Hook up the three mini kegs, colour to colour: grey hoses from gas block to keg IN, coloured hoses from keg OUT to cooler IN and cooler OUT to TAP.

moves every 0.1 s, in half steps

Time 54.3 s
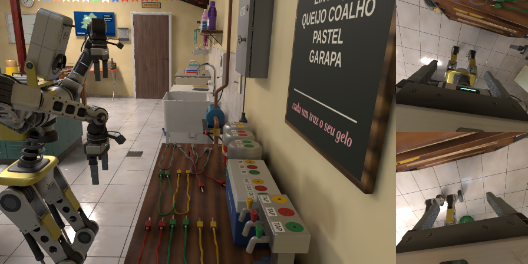C516 R415615496500600500502500400110e366534449 L395541585500600500502500400110e370505650

hold
B500500497
B500500489
B500500478
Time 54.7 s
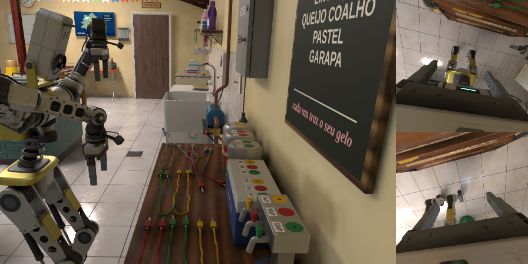C516 R413615494500600500500500400110e365534448 L395541583500600500500500400110e371505649

R499500498 B500500467
B500500457
B500500448
L499500498 B500500440
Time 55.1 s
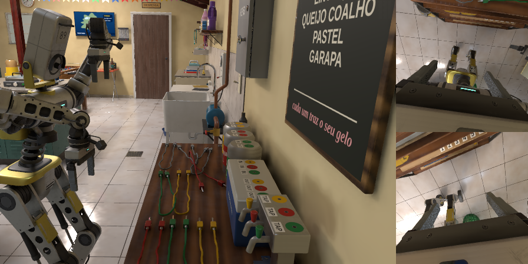C516 R402615482500600500486500401110e349535445 L397541573500600500485500401110e381505643

R499500498 B500500434
B500500429
B500500425
B500500423
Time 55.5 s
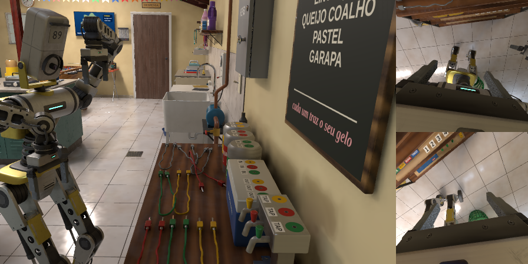C516 R381615467500600500464500407110e322535443 L397541557500600500464500407110e396505629

B500500424
B500500425
L500500500 B500500428
B500500432
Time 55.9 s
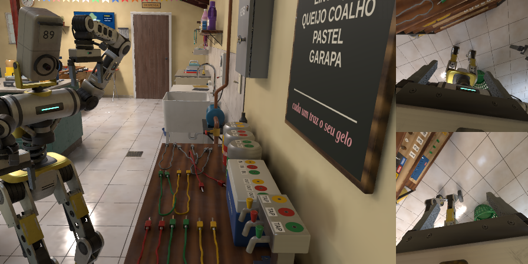C516 R357615458500600500443500418110e293535447 L393541542500600500443500418110e409505612

B500500438
B500500446
B500500454
R501500502 B500500464
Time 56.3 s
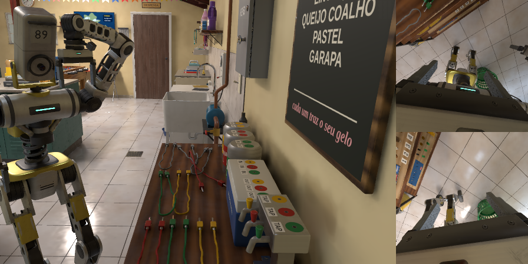C516 R339615454500600500431500428110e273535455 L388541532500600500431500428110e416505597

B500500474
B500500485
R503500501 L503500501 B501500494
B509500500
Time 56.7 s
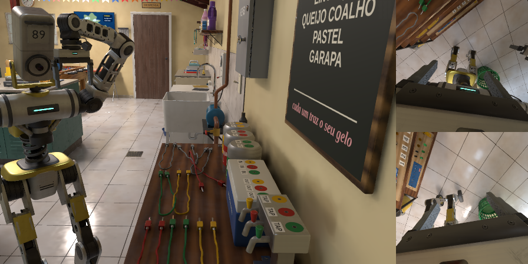C516 R335615454500600500428500431110e268535458 L387541529500600500428500431110e417505592

R502500499 B521500501
B533500500
B544500500
B553500500
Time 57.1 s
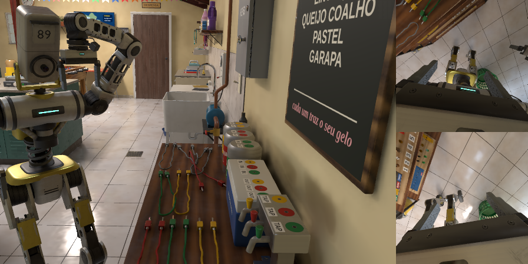C516 R347615442500600500428500430110e278534448 L398541518500600500428500430110e427505583

B558500500
B561500500
B561500500
B559500500
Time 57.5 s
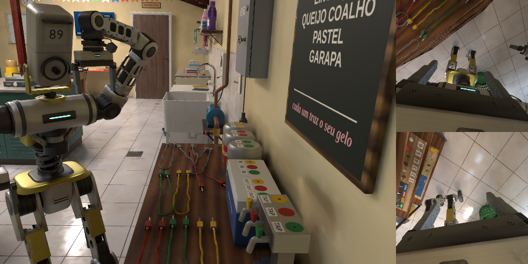C516 R366616423500600500428500430110e296534429 L418542498500600500428500430110e446505563

B553500500
B545500500
B535500500
B524500500
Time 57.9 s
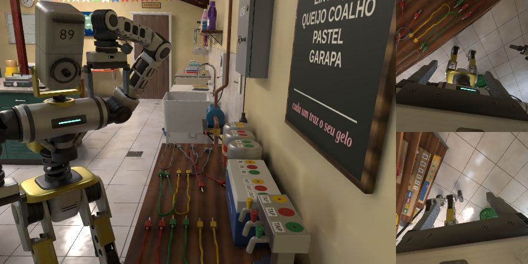C516 R379616409500600500428500430110e311534414 L431542484500600500428500430110e460505548

B511500500
B502500504
B499500512
B499500523
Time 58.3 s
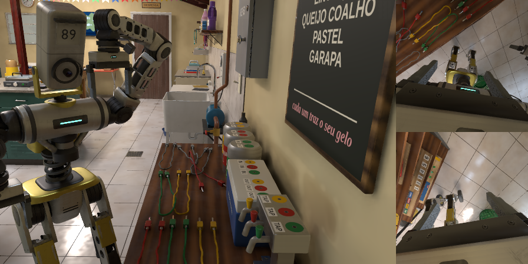C516 R383615409500600500430500429110e315534411 L432541485500600500430500429110e462505548

B500500534
R502500499 L501500502 B500500545
B501500553
R503500501 B501500561
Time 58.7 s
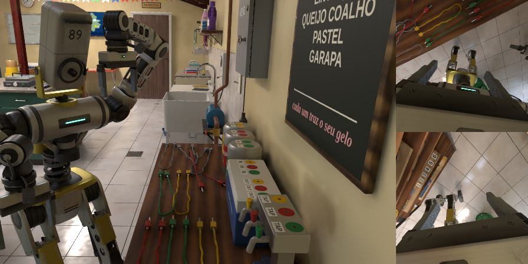C516 R399615411500600500441500419110e330534405 L437541495500600500441500419110e457505560

B500500567
B500500572
B500500574
B500500576
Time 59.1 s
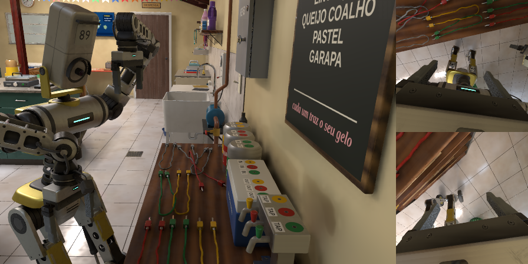C516 R423616420500600500461500408110e356534398 L441541510500600500461500408110e447505577

R500500500 B500500576
L501500502 B500500575
B500500571
B500500566
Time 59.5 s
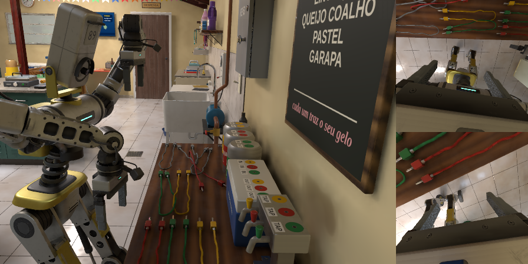C516 R445615434500600500483500402110e385534398 L442541526500600500483500402110e432505593

B500500559
L499500498 B500500551
B500500542
R499500498 B500500533
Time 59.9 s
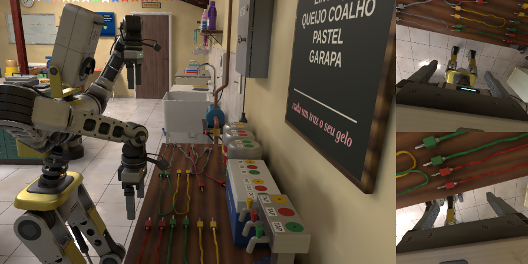C516 R457615446500600500498500400110e405534401 L440541536500600500498500400110e419505601

B500500522
B500500511
R499500498 L501500497
hold
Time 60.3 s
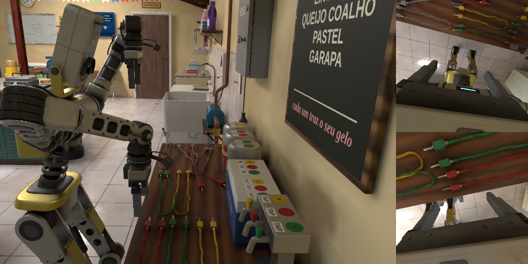C516 R459615448500600500501500400110e410534403 L440541538500600500501500400110e415505603

hold
hold
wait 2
L498502496496500502500
L497504490493498504500
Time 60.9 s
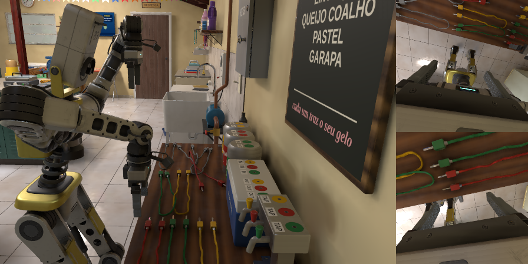C516 R459615448500600500501500400110e409534403 L440542537499600498501498400110e416505603

L497506486489496505500
L495506480484496508500e504504507
L493506472480494510500e503506510
L490506467476490514500e505508511
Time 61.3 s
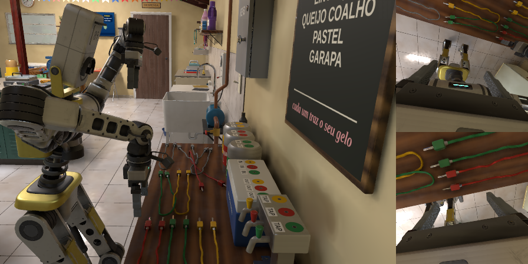C516 R459615448500600500501500400110e409534403 L438543532493599485506485401110e417507605

L490506462472488516500e507512514
L490502458467486519500e509514518
L490496453464482522500e510516520
L494488452461480526500e510518520
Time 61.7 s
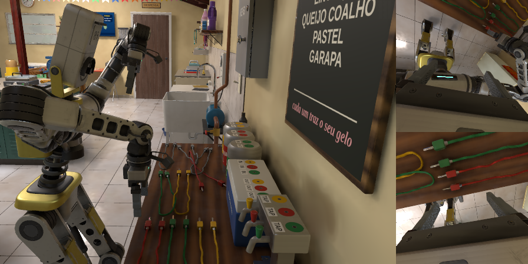C516 R459615448500600500501500400110e409534403 L436543522481589459522463410110e419510609

L497482448459476529500e509520522
L501474448457470535500e510522524
L509466451456468537500e511524526
L521458456454464543500e510526529
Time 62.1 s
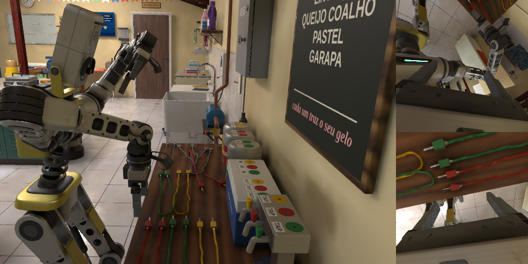C516 R459615448500600500501500400110e409534403 L438536511474564428553447434110e421514614

L532452462454458547500e508528530
L548450470453454550500e508530530
L565452482455452553500e506532530
L581456496458448559500e506532530
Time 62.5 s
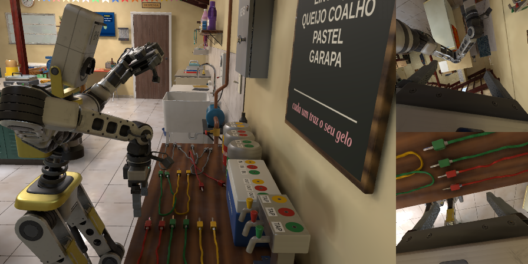C516 R459615448500600500501500400110e409534403 L450526505487525404589461477110e422521620

L597466510459444562500e504534531
L609482527461442566500e502536530
L619504542463438570500e499536530
L622528558466436572500e497536530
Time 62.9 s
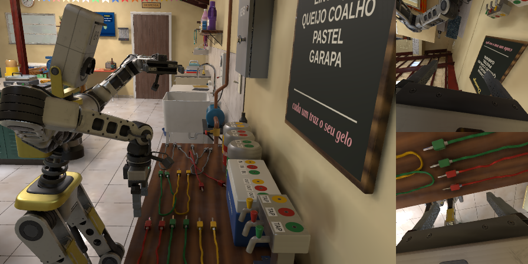C516 R459615448500600500501500400110e409534403 L474524512527500404596512527110e423528626

L619552575469436573500
L613576589472436574500
L600598598478434573500e494536525
L583614606485434570500e495534521
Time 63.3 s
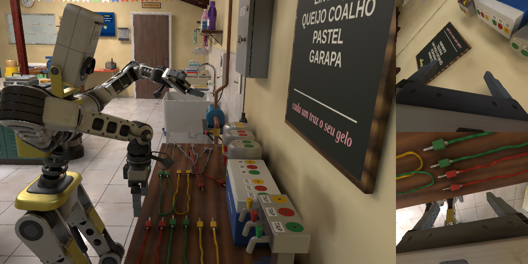C516 R459615448500600500501500400110e409534403 L498543533568511428550565557110e422537633

L565622613492434564500e494530519
L547622617495436558500e493528517
L527620618501438555500e494526514
L507618619504440554500e495524512
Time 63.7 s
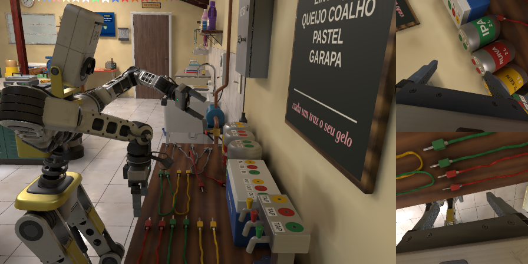C516 R459616448500600500501500400110e409535403 L506570559583544465487576564110e420543637

L486612616508442552500e493522512
L469604613510446548500e492520511
L456594606514450547500e494518510
L452578602517454543500e495518509
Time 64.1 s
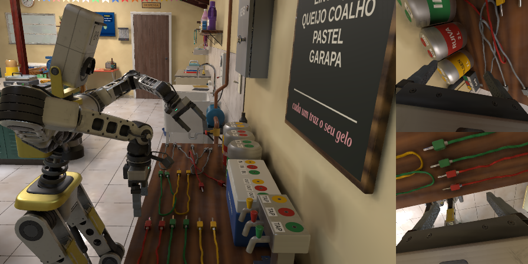C516 R459615448500600500501500400110e409534403 L499593583567574501437556554110e418548640

L451560595519458538500e496514506
L453542590520462532500e499512503
L455526585521464530500e501510502
L458514578521468525500e499508503
